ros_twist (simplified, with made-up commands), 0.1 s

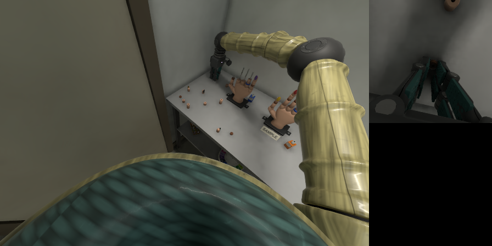R 916 159 781, 0 0 -100, -92 40 0, 15. Camera 116 29 1367, 51 23 -83, 41 -91 0

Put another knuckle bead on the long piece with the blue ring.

twist: {linear: {x: -0.012, y: -0.017, z: 0.129}, angular: {x: 0.00, y: 0.00, z: 0.00}}
gripper: {position: 0.000}
